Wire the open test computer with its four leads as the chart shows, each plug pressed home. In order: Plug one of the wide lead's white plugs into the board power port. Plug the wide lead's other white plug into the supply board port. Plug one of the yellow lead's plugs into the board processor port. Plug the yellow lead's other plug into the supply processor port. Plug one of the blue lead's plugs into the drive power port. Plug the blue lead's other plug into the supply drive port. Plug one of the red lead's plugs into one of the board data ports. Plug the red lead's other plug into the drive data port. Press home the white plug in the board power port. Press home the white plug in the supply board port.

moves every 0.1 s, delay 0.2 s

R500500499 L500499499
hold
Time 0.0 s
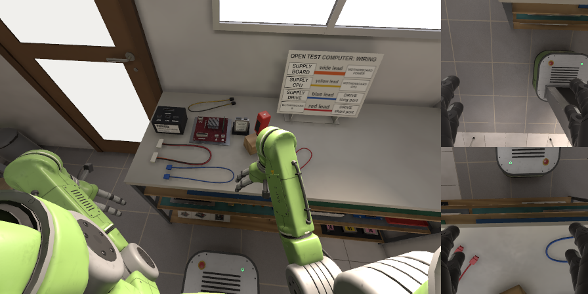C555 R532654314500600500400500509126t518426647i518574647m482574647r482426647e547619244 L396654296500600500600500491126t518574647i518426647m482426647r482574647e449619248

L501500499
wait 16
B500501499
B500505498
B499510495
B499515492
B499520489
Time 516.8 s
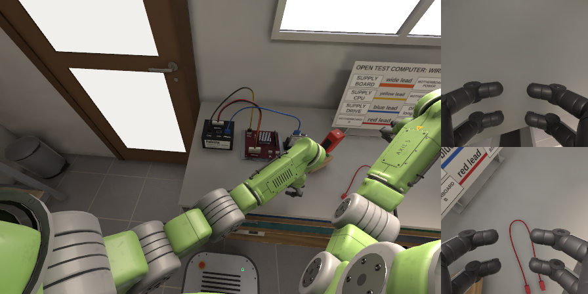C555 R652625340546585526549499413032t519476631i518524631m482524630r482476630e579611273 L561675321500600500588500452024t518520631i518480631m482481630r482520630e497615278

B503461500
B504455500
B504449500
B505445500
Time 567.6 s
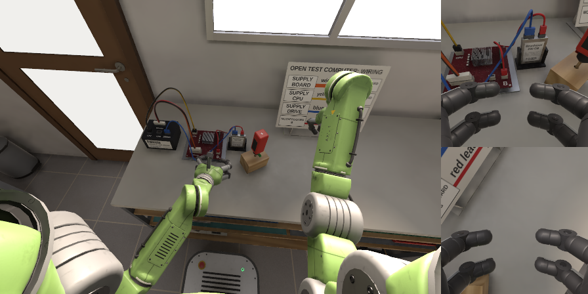C555 R594630352530594517549500413045t518469631i518530631m482531631r482470631e558606274 L494654339522556580596500474030t518523630i518477630m482477631r482523630e435632228

hold
L497500499t500506500i500494500m500494500r500506500
L494500500501499500500t500511503i500489504m500489504r500512504
L489501502503498499500t500513508i500484511m500484511r500516511
L485502503505498499500t500512511i500487511m500487511r500513511
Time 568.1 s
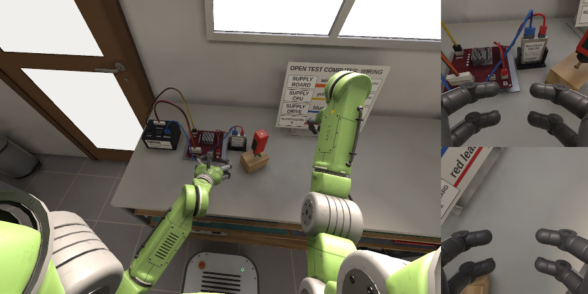C555 R594630352530594517549500413045t518469631i518530631m482531631r482470631e558606274 L494654339522556580596500474033t518525630i518476630m482476631r482524630e435632228

L480504505506497499500
L476505507507497498500
L474507509508496498500t500502502
L474508510509495498500t500500501
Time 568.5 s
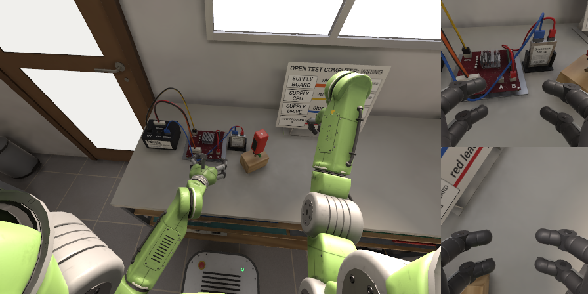C555 R594630352530594517549500413045t518469631i518530631m482531631r482470631e558606274 L488655341520551583597500477065t518540641i518459642m482459642r482541642e435632224

L475509511509494498500
L476510511510494498500
L477512512510494499500t500500499
L479514513509495499500
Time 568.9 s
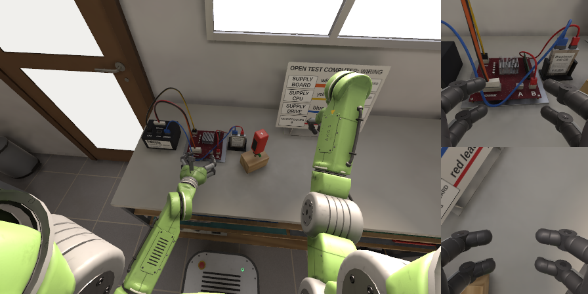C555 R594630352530594517549500413045t518469631i518530631m482531631r482470631e558606274 L478658346516541590598499483066t518541643i518459642m482459643r482541642e437633218

L483515516509495500500
L487515519509496500500
L492514522507498500500
L496512524505500500500
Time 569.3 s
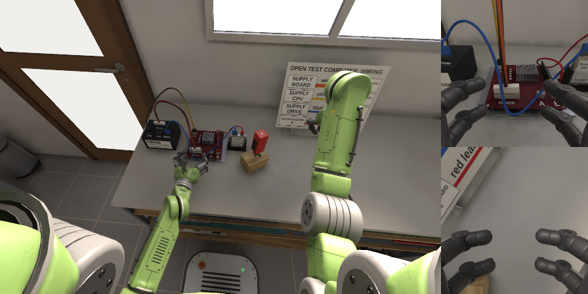C555 R594630352530594517549500413045t518469631i518530631m482531631r482470631e558606274 L469664352510529595599500490066t518541642i518459642m482459643r482541642e441637218

L498510522502500498500
L499508519501500496500
L500505515500500496500
L501504511500500497500
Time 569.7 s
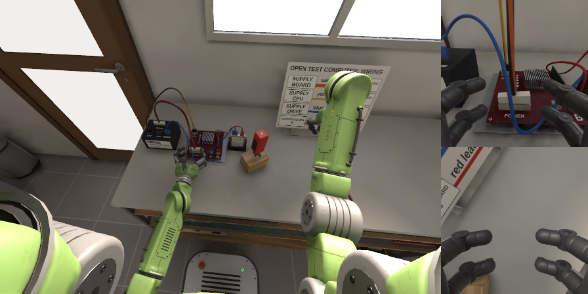C555 R594631352530594517549500413045t518469631i518530631m482531631r482470631e558606274 L467669361509521597600499491066t518541642i518459642m482459643r482541642e445642226

L500503507499500498500
L500501504499500498500
L500500502
hold
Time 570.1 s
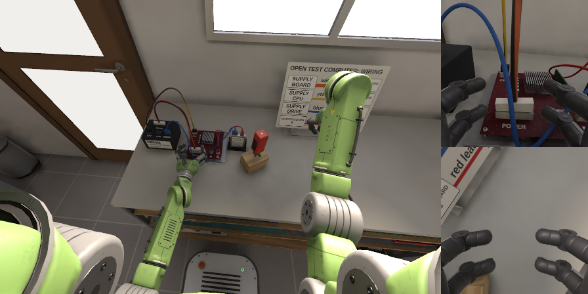C555 R594631352530594517549500413045t518469631i518530631m482531631r482470631e558606274 L467671367510521597599495491066t518541642i518459642m482459643r482541642e447643231

L500499499
hold
hold
hold
L500501501498500500500
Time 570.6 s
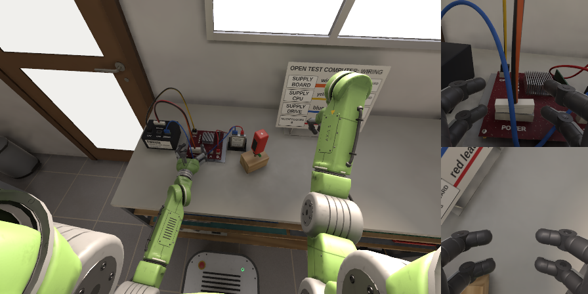C555 R594630352530594517549500413045t518469631i518530631m482531631r482470631e558606274 L467671367510521597599493491066t518541642i518459642m482459643r482541642e447642232

L500502504496500500500
L500503507494500500500
L501503509493501500500
L502503509494501500500
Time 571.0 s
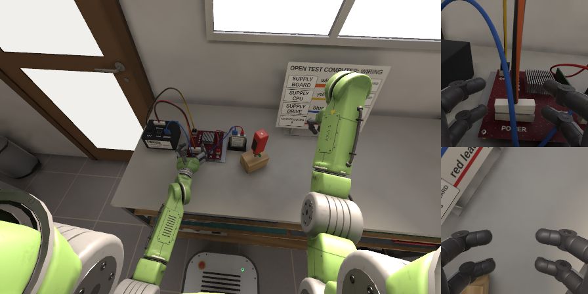C555 R594630352530594517549500413045t518469631i518530631m482531631r482470631e558606274 L467672369510525596599493491066t518541642i518459642m482459643r482541642e447641233

L502502508
L501500506
L500500503
hold
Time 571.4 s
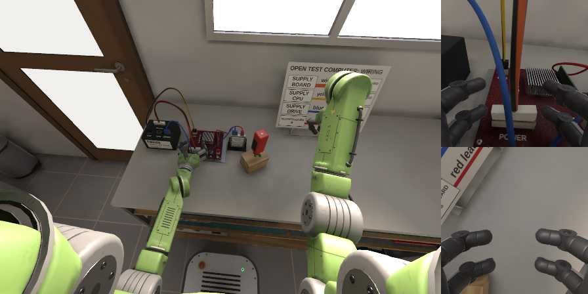C555 R594631352530594517549500413045t518469631i518530631m482531631r482470631e558606274 L468673373511531595599493491066t518541642i518459642m482459643r482541642e448639238

L500499500
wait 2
Lt500498497i500503496m500503496r500497496
Lt500494493i500509489m500509489r500491489
Lt500489489i500512489m500512489r500488489
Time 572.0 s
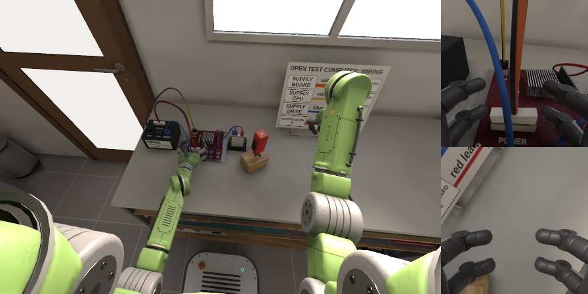C555 R594630352530594517549500413045t518469631i518530631m482531631r482470631e558606274 L468673373511531594599493491066t518541642i518459642m482459642r482541642e448639239

Lt500490492i500511493m500511493r500489493
Li500509497m500498501r500502501
Li500503499
Lt500497499i500503500m500498502
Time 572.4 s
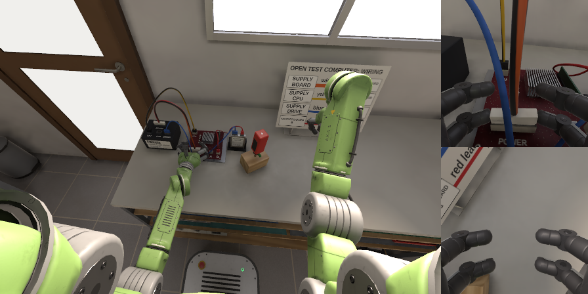C555 R594631352530594517549500413045t518469631i518530631m482531631r482470631e558606274 L468673374511531594599493491040t518529632i518472631m482467633r482533633e448639239

Lt500503502i500503499m500504499r500496499
Lt500493496i500514494m500521489r500479490
Lt500498499i500501500m500500499r500498497
Lt500496498i500504499m500507499r500493499
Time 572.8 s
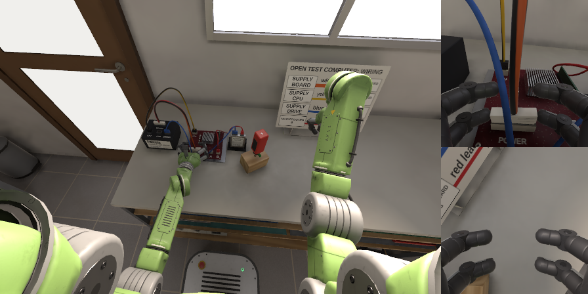C555 R594630352530594517549500413045t518469631i518530631m482531631r482470631e558606274 L468673374511531594599493491035t518528632i518477630m482466634r482533634e448639240

Lt500491497i500512495m500521494r500480494
Lt500484491i500523485m500533484r500468485
Lt500485492i500521486m500535483r500466483
Lt500490496i500515491m500533478r500466479
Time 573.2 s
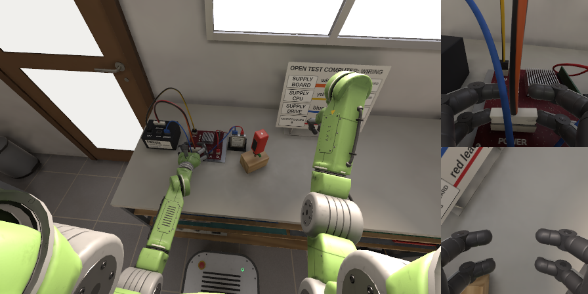C555 R594631352530594517549500413045t518469631i518530631m482531631r482470631e558606274 L468673373511531594599493491014t518518628i518488626m482468634r482532633e448639239

Lt501494499i500512494m500531481r500468481
R500499498 Li500513494
Lt500495499i500512495m500528485r500471485
Lt500497500i500509497m500525488r500475488
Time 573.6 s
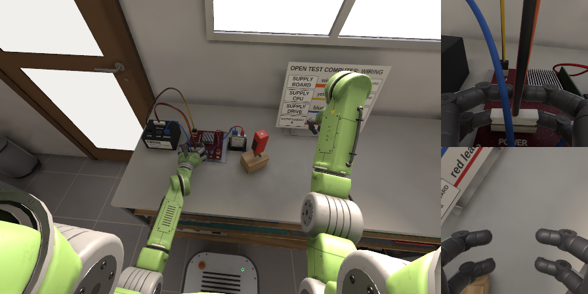C555 R594631352530594517549500413045t518469631i518530631m482531631r482470631e558606274 L468673373511531594599493491004t518512625i518492624m482469632r482532632e449639239

Lt500499501i500506499m500521491r500479491
Lt500501501i500502500m500517493r500483493
Lt500503502i500500501m500513495r500486495
Lt500503502i500498502m500511496r500488496
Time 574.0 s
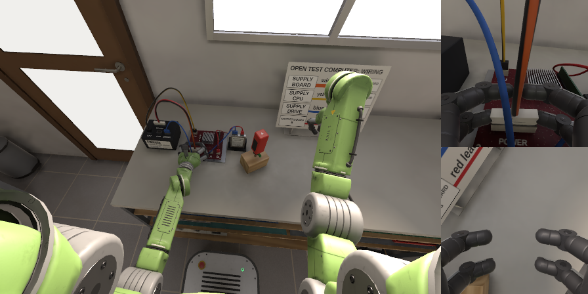C555 R594630351530594517549500413045t518469631i518530631m482531631r482470631e558606274 L468673373511531595599493491006t519513627i518491626m482469632r482532632e449639239

Lt500504502i500496502m500509497r500490497
Lt500508502i500483504m500510498r500489498
L500499499i500482504m500512498r500488498
Li500489502m500514497r500486497
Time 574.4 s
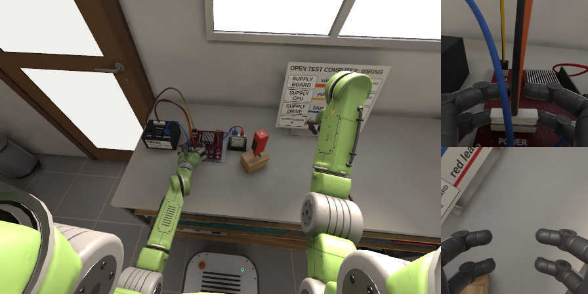C555 R594630351530594517549500413045t518469631i518530631m482531631r482470631e558606274 L468673373511531595599493491013t519517629i518488628m482467632r482532632e448639239

Li500498500m500516495r500485496
Lm500517494r500484495
Lm500519494r500482495
Li500501500m500520493r500481494
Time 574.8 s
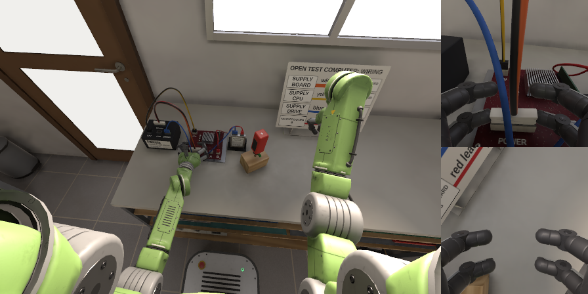C555 R594630352530594517549500413045t518469631i518530631m482531631r482470631e558606274 L468673374511531594599493491032t519523630i518475631m482467633r482532633e448639240

Lm500522492r500480493
Lm500523491r500478492
Lm500525490r500477492
Lm500526489r500476491
Lm500527488r500475490
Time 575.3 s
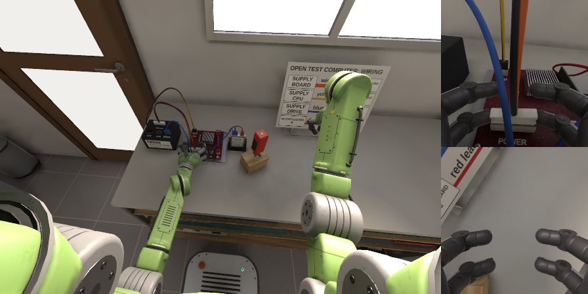C555 R594630352530594517549500413045t518469631i518530631m482531631r482470631e558606274 L468673374511531594599493491031t519523630i518476631m482468633r482532633e448639240

Lm500528487r500474489
Lm500529487r500472489
Lm500530486r500471488
Lm500532485r500470487
Lm500533484r500469486
Lm500534483r500468485
Lm500535482r500467484
Lm500535481r500466483
Lm500535480r500466482
hold
Lr500466481
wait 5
L500499499500500501500
L500500499
L500500498501500502500
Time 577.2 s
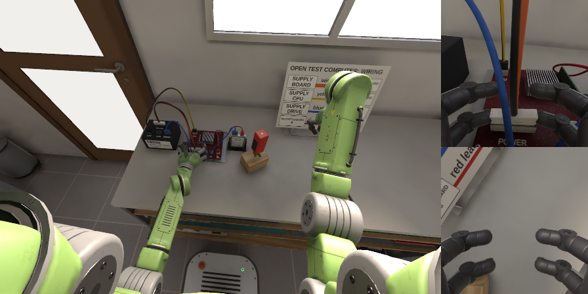C555 R594630352530594517549500413045t518469631i518530631m482531631r482470631e558606274 L468673374511531594599493491031t519523630i518476631m482468632r482531632e448639239

L500501498501500503500
L500501499500500504500
L500502498500500503500
L500502498500500503500
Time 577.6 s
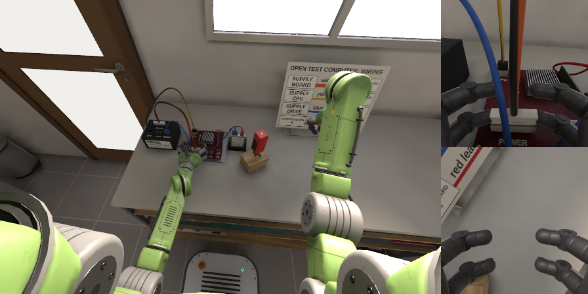C555 R594630352530594517549500413045t518469631i518530631m482531631r482470631e558606274 L468673374510530595599496491031t519523630i518476631m482468632r482531632e448640240

hold
hold
hold
L499503498
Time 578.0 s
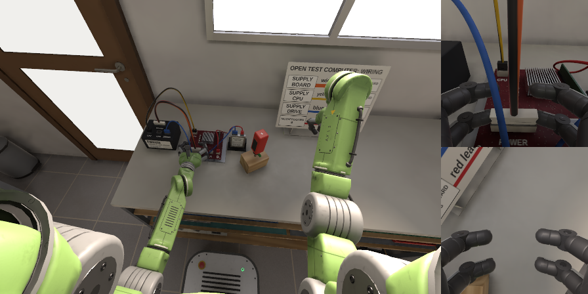C555 R594630352530594517549500413045t518469631i518530631m482531631r482470631e558606274 L469673374509530595600499491031t519523630i518476631m482468632r482531632e448640240

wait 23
L499504499
L499505499
L499506498
L499508498
L499509499
L499510499
L499510498r500466481
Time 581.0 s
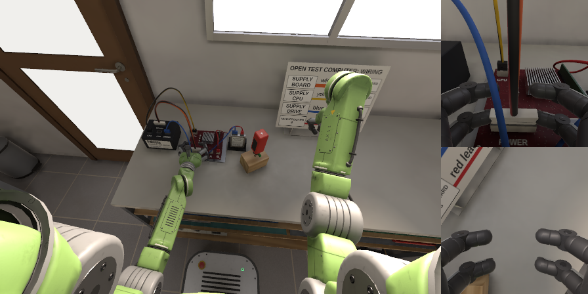C555 R594630352530594517549500413045t518469631i518530631m482531631r482470631e558606275 L469674374509530595600500490031t519523630i518476631m482468632r482531632e448640241

L499511498
hold
hold
hold
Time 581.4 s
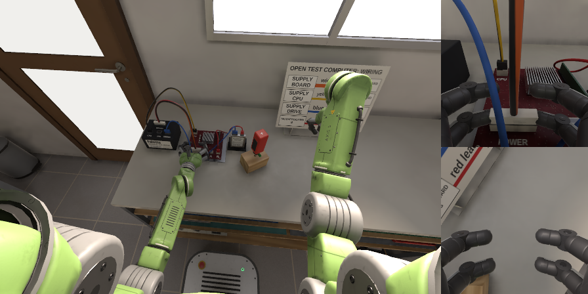C555 R594630352530594517549500413045t518469631i518530631m482531631r482470631e558606275 L469674375509530595600500490031t519523630i518476631m482468632r482531631e448641241

hold
hold
hold
hold
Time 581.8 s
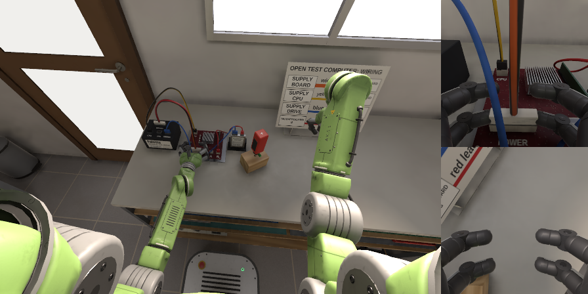C555 R594630352530594517549500413045t518469631i518530631m482531631r482470631e558606275 L469674375509530595600500490031t519523630i518476631m482468632r482531631e448641241

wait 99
L498511497499500500500
L499512497499500501500
L499514497499499501500
L499514497499499501500
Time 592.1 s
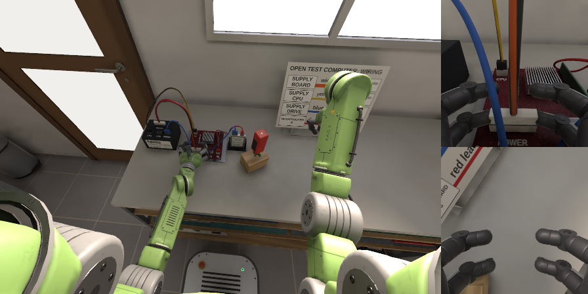C555 R594630352530594517549500413045t518469631i518530631m482531631r482470631e558606275 L469674375509530595600501490031t519523630i518476631m482468632r482531631e448641241

L498515497
hold
hold
hold
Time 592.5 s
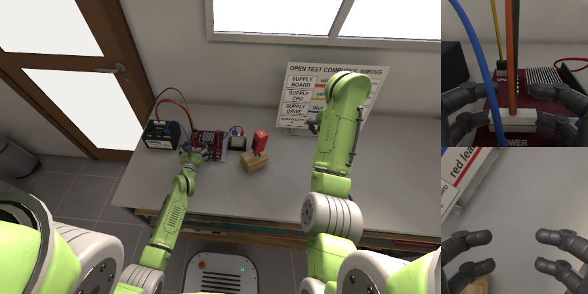C555 R594630352530594517549501413045t518469631i518530631m482531631r482470631e558606275 L469675375508529595600502491031t519523630i518476631m482467632r482530631e448641242

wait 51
L498512497
L498509497498500499500
L498506497
L498503498499500499500
L498501498
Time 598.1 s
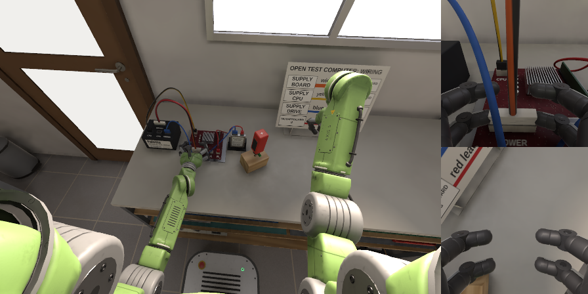C555 R594630352530594517549500413045t518469631i518530631m482531631r482470631e558606275 L469675375508530595600501491031t519523630i518476631m482467632r482530631e448641242

L498500498500500499500
L498499498
hold
hold
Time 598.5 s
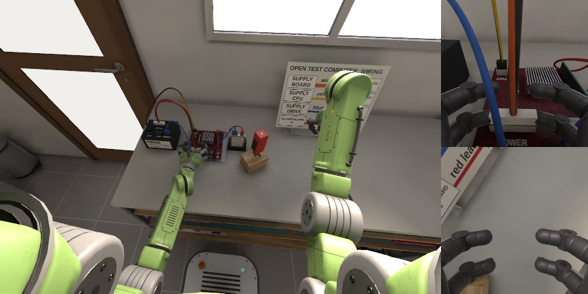C555 R594630352530594517549500413045t518469631i518530631m482531631r482470631e557606274 L469674374509531595600501491031t519523630i518476631m482468632r482530631e448640240

hold
L499499498
hold
hold
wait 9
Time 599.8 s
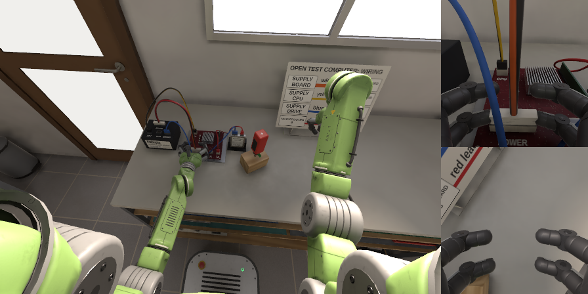C555 R594631351530594517549500413045t518469631i518530631m482531631r482470631e557606274 L469674374509531595600500491031t519523630i518476631m482468632r482531631e448640240

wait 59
L498501498t500508500i500492500m500529484r500473484
L498502498t500512505i500487506m500528493r500474494
L499502498t500514511i500486511m500525503r500474501
Lt500511511i500489510m500523506r500476504
L499502500m500521505r500480506
L499503503m500520502r500481503
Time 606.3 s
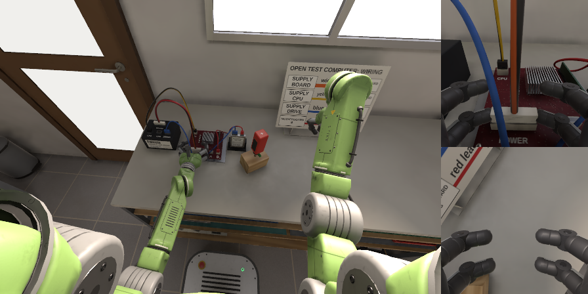C555 R594630352530594517549500413045t518469631i518530631m482531631r482470631e557606275 L469674374509531595600500491059t519537639i518462639m482468637r482532637e448640240

L499503504t500503501m500518500r500483501
Lt499500500m500516499r500484500
Lm500514498r500486499
L500502504t500498499m500512497r500488497
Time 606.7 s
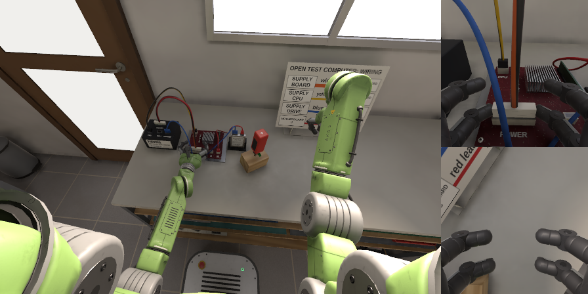C555 R594630352530594517549501413045t518469631i518530631m482531631r482470631e558606275 L469674373509531595600500491068t519542643i518459642m482468645r482532645e448640240

L499500501m500511497r500490497
L499500499m500509497r500492497
L499498495500500500500t500501500m500508497r500493497
L499496490m500506497r500494497
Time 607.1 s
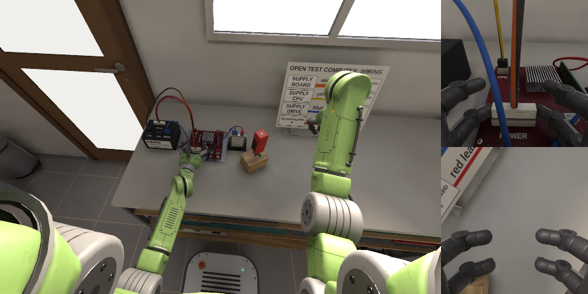C555 R594630352530594517549500413045t518469631i518530631m482531631r482470631e558606275 L469674373509531595600500491066t518540642i518459642m482468644r482533645e448640239

L498494484499500500500m500504497r500496497
L497491478499500500500m500503497r500497497
L498487475498500500500m500500499r500499498
L498486475497500500500m500491501r500508500
